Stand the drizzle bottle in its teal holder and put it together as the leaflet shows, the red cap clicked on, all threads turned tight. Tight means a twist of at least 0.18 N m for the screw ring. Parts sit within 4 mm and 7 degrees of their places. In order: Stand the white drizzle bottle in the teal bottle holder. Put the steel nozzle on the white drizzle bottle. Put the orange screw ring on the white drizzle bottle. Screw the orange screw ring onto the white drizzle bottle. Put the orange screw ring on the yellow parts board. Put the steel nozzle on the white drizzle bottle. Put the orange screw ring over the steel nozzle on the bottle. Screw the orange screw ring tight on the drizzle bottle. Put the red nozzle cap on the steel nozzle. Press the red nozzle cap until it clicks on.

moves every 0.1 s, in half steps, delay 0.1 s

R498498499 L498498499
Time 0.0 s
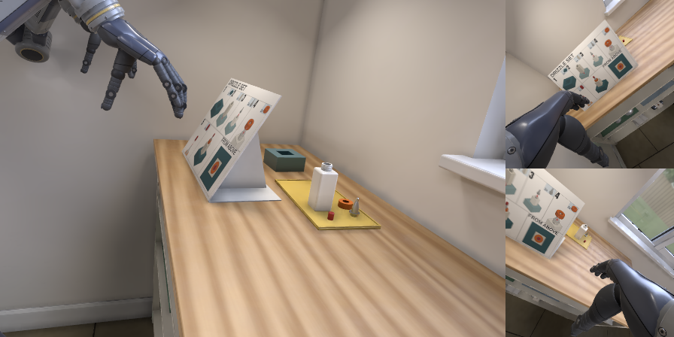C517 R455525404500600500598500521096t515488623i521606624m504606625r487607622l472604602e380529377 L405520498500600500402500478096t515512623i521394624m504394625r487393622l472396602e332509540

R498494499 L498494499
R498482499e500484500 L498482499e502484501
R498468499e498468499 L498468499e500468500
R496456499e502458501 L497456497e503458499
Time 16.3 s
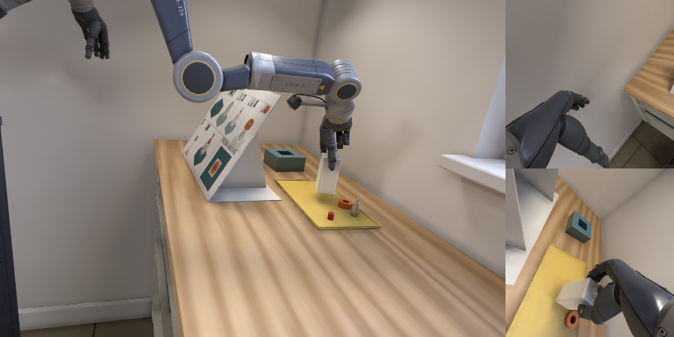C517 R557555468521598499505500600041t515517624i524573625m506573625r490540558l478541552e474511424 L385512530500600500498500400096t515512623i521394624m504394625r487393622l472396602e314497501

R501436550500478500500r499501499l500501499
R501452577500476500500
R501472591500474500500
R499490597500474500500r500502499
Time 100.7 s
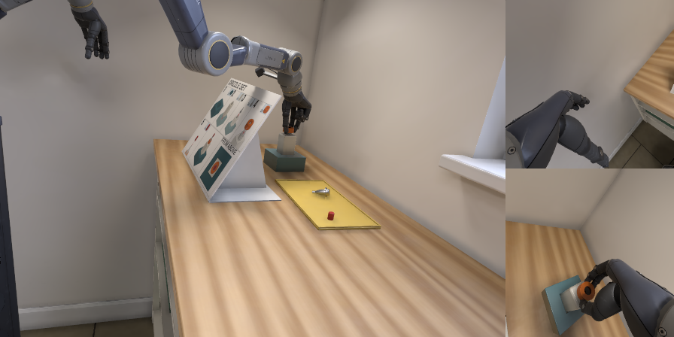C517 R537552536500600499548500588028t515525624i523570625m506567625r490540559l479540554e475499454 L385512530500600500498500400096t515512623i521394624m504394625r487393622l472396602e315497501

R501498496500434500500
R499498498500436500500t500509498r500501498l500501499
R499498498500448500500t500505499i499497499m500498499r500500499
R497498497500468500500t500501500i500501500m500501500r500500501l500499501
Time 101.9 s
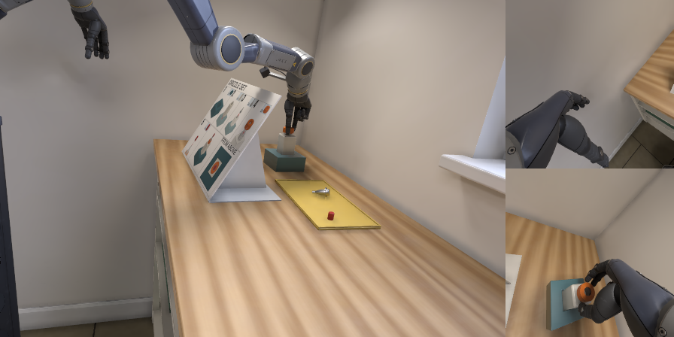C517 R537552536500600500535500594041t515519625i524576625m506575625r491541561l479540555e478498453 L385512530500600500498500400096t515512623i521394624m504394625r487393622l472396602e315497501

R498498499500586500500r500500502
R498498499500586500500r500500502
R501498498498584499500t500504500i500496500m500497500r500499502l501499502
R501500498498588499500t500506500i500495500m500496500
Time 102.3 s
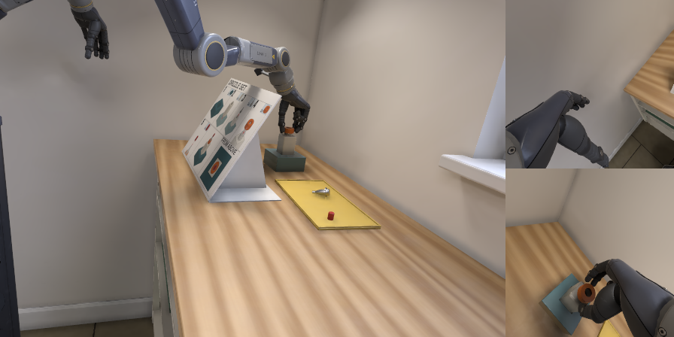C517 R537551536499600501584500554042t515519625i524576625m506575625r490541564l478540558e471501456 L385512530500600500498500400096t515512623i521394624m504394625r487393622l472396602e315497501

R500498500498588499500i500495500m500496500
R499496498499564498500t500505500i500494500m500496500
R499496498501530498500t501500500m500496500
R499498496500500500500t501503499i499499500m500499500
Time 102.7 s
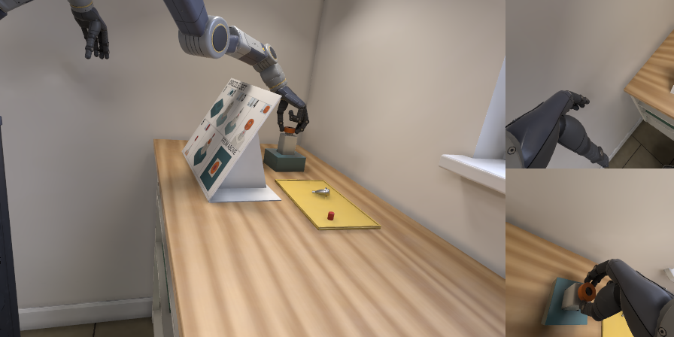C517 R537551536500600500600500497031t514524625i524570626m506571625r490540566l479539560e471490467 L385512530500600500498500400096t515512623i521394624m504394625r487393622l472396602e315497501

R499498496499476502500t502509498i499498499m500499499r500501498l500500498
R500498494499446502500t502515497i499496499m500497499r500500497l500500497
R499498496500420500500i499494498m500495498r500500497
R499498498500410500500t500513497i499492498m500494498r500500497l501501497e506538446
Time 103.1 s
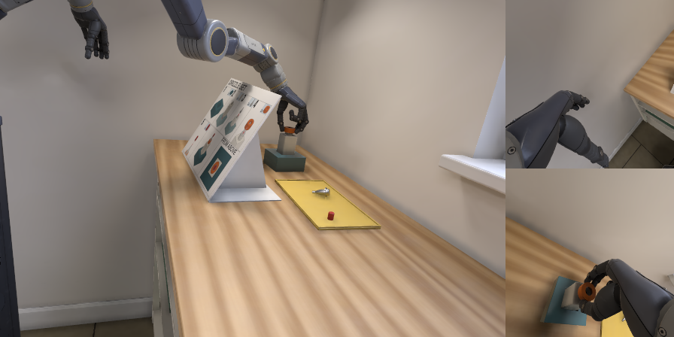C517 R537551536500600500599500515029t516525624i524570626m506570625r490540564l479539558e470495463 L385512530500600500498500400096t515512623i521394624m504394625r487393622l472396602e315497501

R499498498500412500500r500500497
R501498498502416501500r500500497l501501498
R501498498502416501500r500500497l500500498
R501498498500416500500
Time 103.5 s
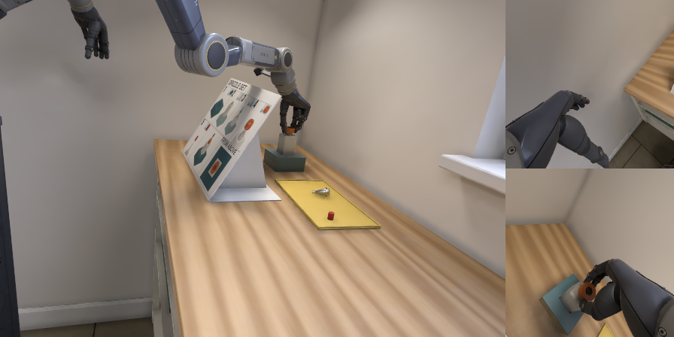C517 R537551536500600500568500573029t516526624i524570625m506569625r490540561l479540555e473501454 L385512530500600500498500400096t515512623i521394624m504394625r487393622l472396602e315497501

R498498499502420501500t499512497r500501497l500500498
R499498498502428501500e558454509
R501498496500434500500
R501498496500440500500t500509498i499494499m500496499l500501499
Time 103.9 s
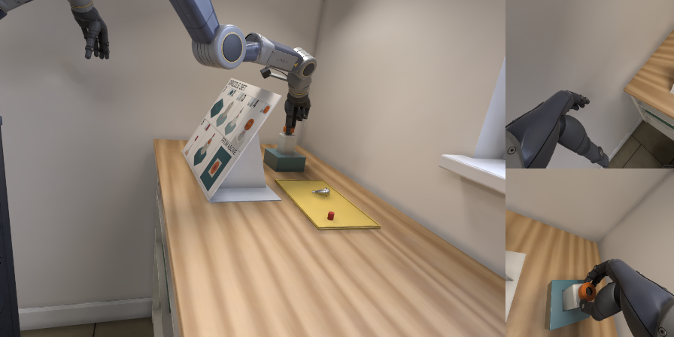C517 R537551536500600500515500599029t515526624i524569625m506569625r490541557l479540552e483495454 L385512530500600500498500400096t515512623i521394624m504394625r487393622l472396602e315497501

R499496498500458500500t500503500i500498500m500499500l500501500
R497496497500480500500t500499500i500501500m500501500r500500501l500500501
R497498497500510500500t500498500i500502500m500502500
R497498497500534500500t500497500i500504500m500504500
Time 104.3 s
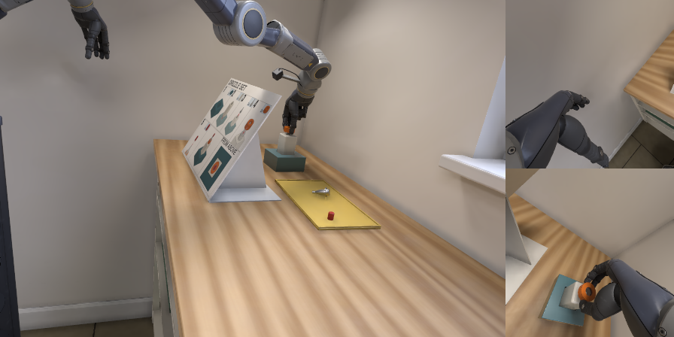C517 R538551536500600500484500599031t515524625i524570626m506570625r490541557l478541552e491483459 L385512530500600500498500400096t515512623i521394624m504394625r487393622l472396602e315497501

R495498497500544500500t500496500i500504500m500504500
R497496497502550501500t500496500r500500502l501499502
R496498499500562500500t500497500l501498503e454544488
R498500499500576500500r500499506l501498503e444538500
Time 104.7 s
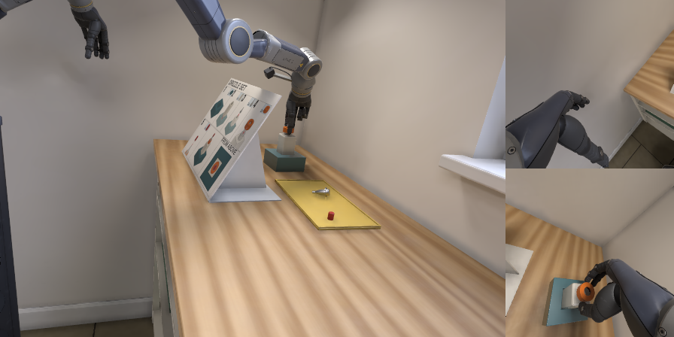C517 R537551536500600500515500599039t515520625i524575625m506574625r490541559l478540553e483494453 L385512530500600500498500400096t515512623i521394624m504394625r487393622l472396602e315497501

R498500499500584500500l500499503
R499498498500584500500r500500504
R499496498500586500500l500500502
R499498498498588499500r500500502
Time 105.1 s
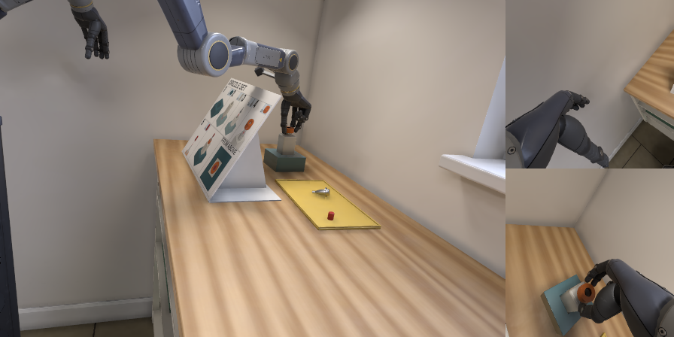C517 R537551536500600500569500573041t515519625i524575625m506575625r490540564l479538557e473501453 L385512530500600500498500400096t515512623i521394624m504394625r487393622l472396602e315497501

R500500500498590499500t500506500i500495500m500496500l500501502
R500500500500592500500
R499496498501576498500t500506500i500495500m500496500
R499496498499544498500t500504500i500495500m500496500
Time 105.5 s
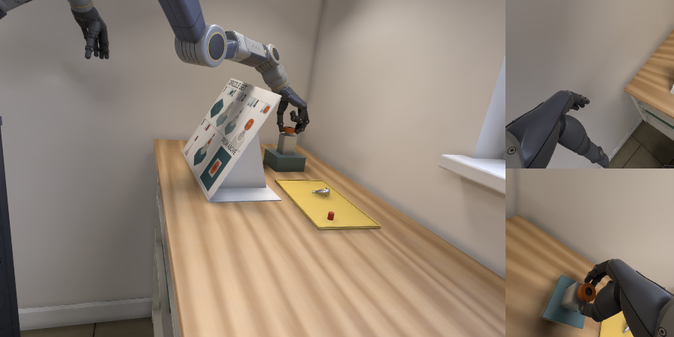C517 R537552536499600501599501513033t515523625i524571625m506572625r490540566l479539559e471494463 L385512530500600500498500400096t515512623i521394624m504394625r487393622l472396602e315497501

R499498498498510499500t501500500i500499500m500496500
R499496496499484502500t501505499i499498500m500499500r500500499
R500498494499458502500t502511497i499496499m500498499r500500498l500500498
R501498496500430500500t501513497i499495499m500497499r500500497l501500497
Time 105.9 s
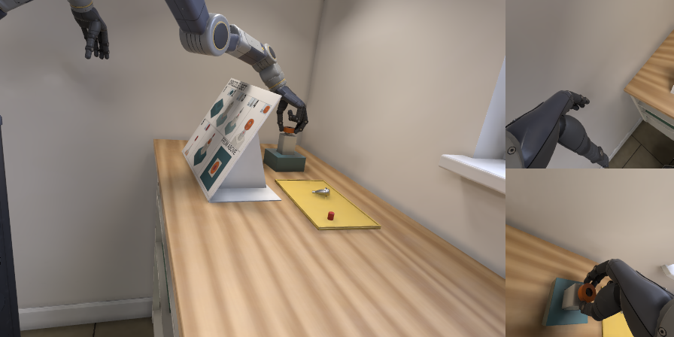C517 R537551536500600500600500500031t515523625i524569626m506569625r490540566l478539560e471491467 L385512530500600500498500400096t515512623i521394624m504394625r487393622l472396602e315497501

R499498498500412500500i499494498m500496498r500500497e504546443
R499498498502412501500t500512497i499492498m500494498r500500497l501501497
R501498498502414501500t500513497r500500497
R501498498502416501500r500500497l500500498
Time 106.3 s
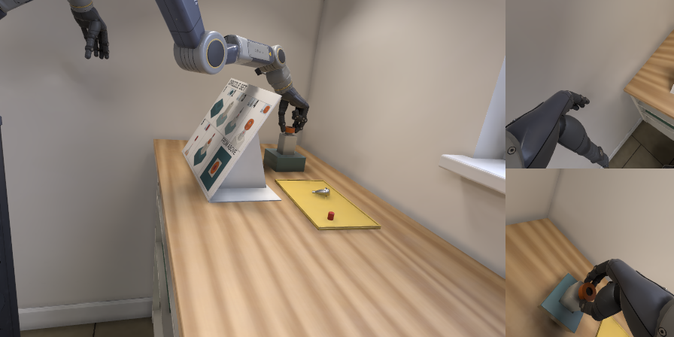C517 R537551536500600499583501556028t516526624i524569625m506569625r491540562l479539556e471500455 L385512530501600500498500400096t515512623i521394624m504394625r487393622l472396602e315497501

R499498498502416501500r500500497l500500498
R499498498502418501500l500500498
R500496500502424501500t499514497r499501498l500501498e556456506
R501498498500432500500
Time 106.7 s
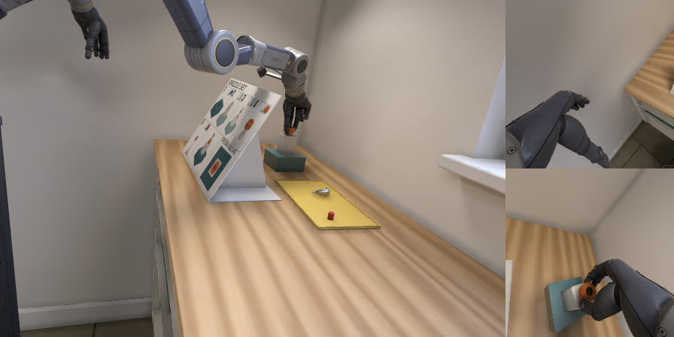C517 R537551536500600500534500594028t516526624i524569625m506569625r491540559l479540553e479498453 L385512530500600500498500400096t515512623i521394624m504394625r487393622l472396602e315497501

R501498496500436500500
R499496498500454500500t500513497r500501499l500501499
R497496497500480500500
hold
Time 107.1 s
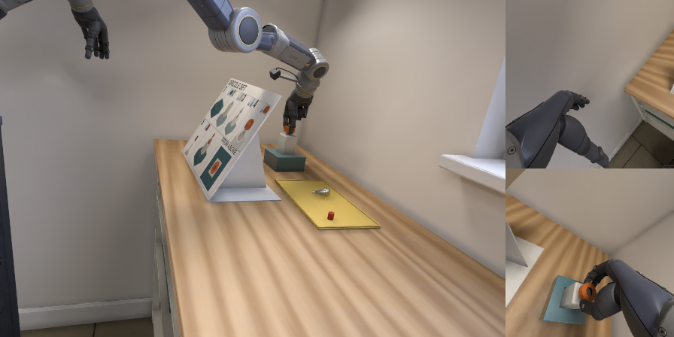C517 R538551536500600500489500599028t515526624i524569625m506569625r490541557l478541552e489486457 L385512530500600500498500400096t515512623i521394624m504394625r487393622l472396602e315497501

Rr500501499l500500499
hold
R499498498500496500500t500506498i500497499m500498499
R499498498500490500500t500499500i500501500m500501500r500499501l500500501
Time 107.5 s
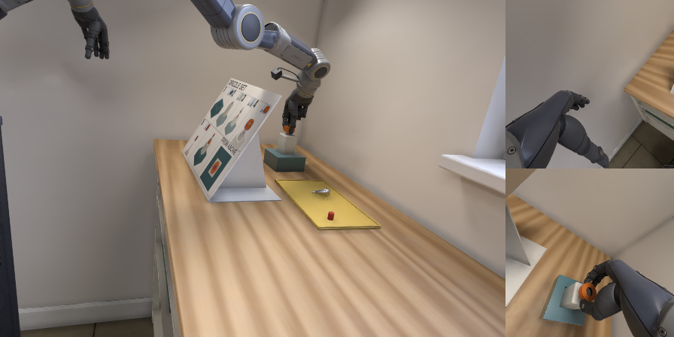C517 R537551536500600500487500599028t515526624i524569625m506569625r490542556l478542551e490484458 L385512530500600500498500400096t515512623i521394624m504394625r487393622l472396602e315497501

R499498498500504500500t500498500i500502500m500502500
R499498498500528500500t500498500i500503500m500503500
R495498497500542500500t500497500i500504500m500504500
R495496497502548501500t500494500i500505500m500504500r500500502l500500501
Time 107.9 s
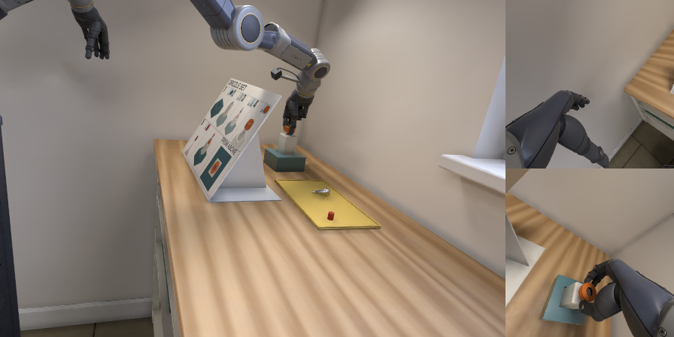C517 R538551536500600500493500600033t515523624i524571625m506571625r490541557l478542552e488487457 L385512530500600500498500400096t515512623i521394624m504394625r487393622l472396602e315497501

R496496499502558501500t500496500i500503500r500498503l500500503
R496498499500572500500r500499506l501498505e445540496
R498500499498582499500l501499503
R499500498498586499500m501500500
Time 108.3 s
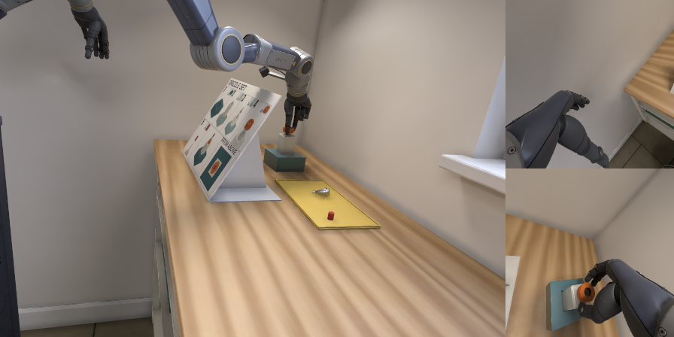C517 R537551536500600500538500593042t515519624i524576625m506575625r490539561l478541555e478499452 L385512530500600500498500400096t515512623i521394624m504394625r487393622l472396602e315497501

R498498499500586500500r500500502l500500502
R500498500500588500500r500500502
R501500498500590500500t500505500i499495500m500496500l500499503
R499500498500592500500r500501501
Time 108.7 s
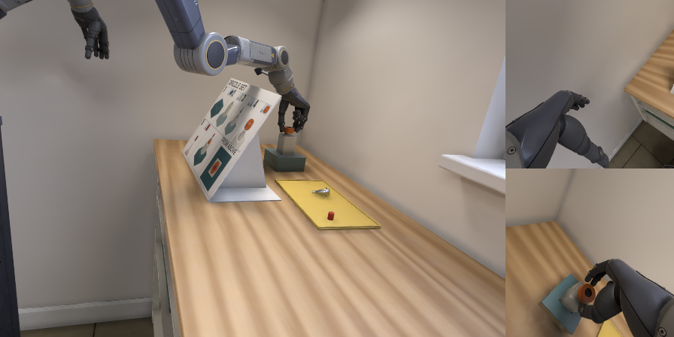C517 R537551536499600500586500550042t515519624i524576625m507575625r490540565l478540558e471500456 L385512530500600500498500400096t515512623i521394624m504394625r487393622l472396602e315497501

R499498498498582499500t500505500i500495500m500496500
R499496498498552499500t500504500i500495500m500496500
R499496498500520500500t500504500m500496500
R499498496500494500500t501502500i500499500m499500500
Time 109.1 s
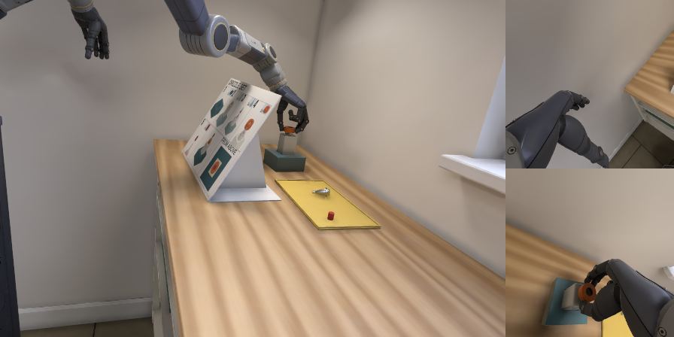C517 R537551536500600500600500495031t514523625i524569626m507570625r490540566l478539560e472490468 L385512530500600500498500400096t515512623i521394624m504394625r487393622l472396602e315497501

R499498496500468500500t501507498i500498499m500499499r500500499l501500499
R499498496500436500500t502512497i499495499m500497499r500500497l501500497
R499498496500414500500t501513497i499493499m500495499e503548441
R501498496500412500500i499492498m500494498r500500497l501500497
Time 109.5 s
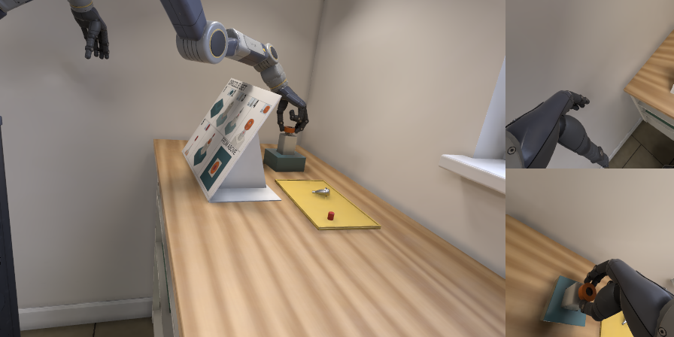C517 R537551536500600500598500520029t516525624i524570626m506570625r490540564l479539558e470496462 L385512530500600500498500400096t515512623i521394624m504394625r487393622l472396602e315497501

R501498498500414500500m500494498r500500497
R501498498502416501500t499512497r500500497l500500498
R501498498502416501500r500500497l500500498
R498498499502416501500
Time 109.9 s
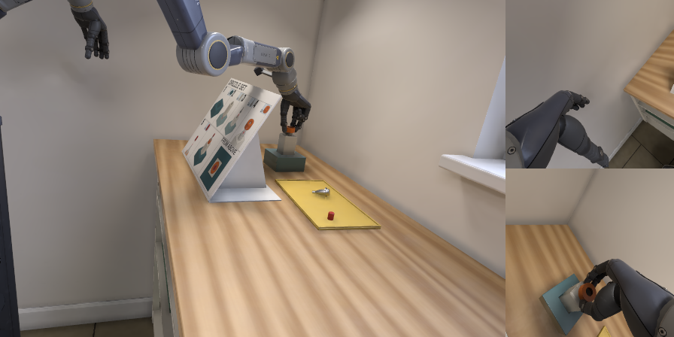C517 R537551536500600499565500576028t516525624i524569625m506569625r490540561l479539555e474501453 L385512530500600500498500400096t515512623i521394624m504394625r487393622l472396602e315497501

R498496499502422501500m500495499r500501497l500501498e555464502
R501498498500430500500
R501498496500436500500
R499498498499444502500t500508498i499496499m500497499
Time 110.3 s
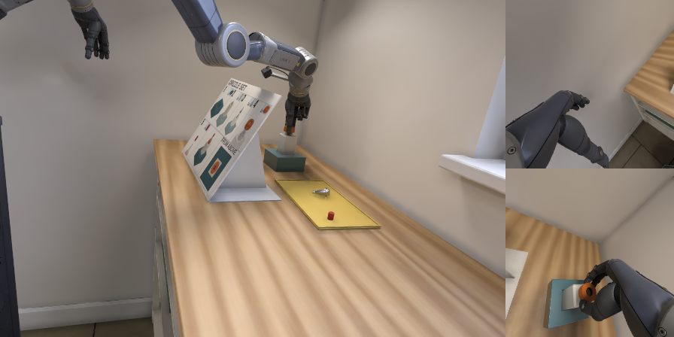C517 R537551536501600500512500599028t515525624i524569625m506569625r491541558l479540553e484494454 L385512530500600500498500400096t515512623i521394624m504394625r487393622l472396602e315497501

R499498498500464500500t500501500i500499500m500499500r500500501
R497498495502490501500t500499500i500501500m500501500l500500501
R497498495500520500500t500498500i500503500m500503500
R497498495500540500500t500497500i500504500m500504500
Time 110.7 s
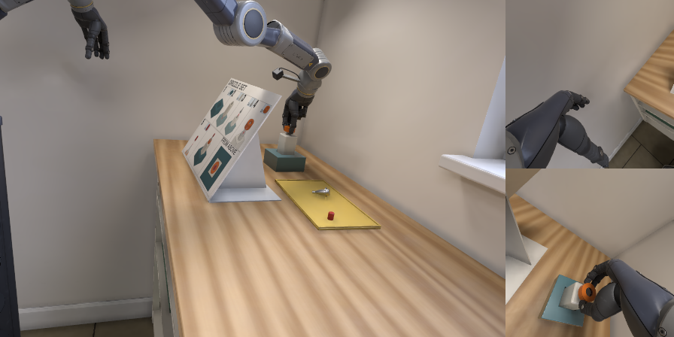C517 R538551536500600500485500599031t516523624i524570625m506569625r491541558l479540553e491484458 L385512530500600500498500400096t515512623i521394624m504394625r487393622l472396602e315497501

R497498497500548500500t500495500i500505500m500505500r500499501l500499501
R496496499500558500500i500503500m500503500r500500502l500500502
R496498501500570500500r500500502l500500503e446542494
R496500499500580500500r499501504l500500503
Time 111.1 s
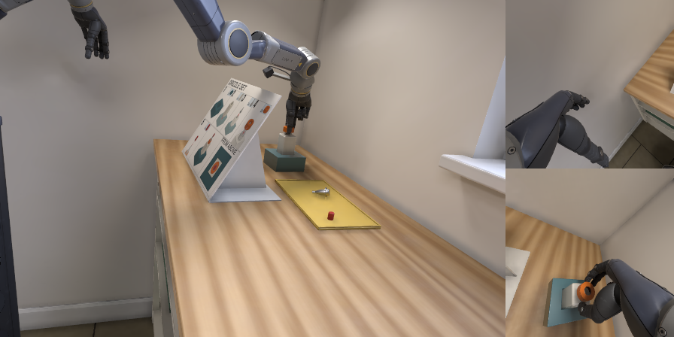C517 R537551536500600500521500598041t515519624i524575625m506575625r491540559l478540554e483496452 L385512530500600500498500400096t515512623i521394624m504394625r487393622l472396602e315497501

R499498498500586500500r499500504
R500498500500586500500r500501503l500500502
R500498500500586500500m500501500r500500502
R499498498500588500500t500504500i500496500m500496500r500499502l501499502
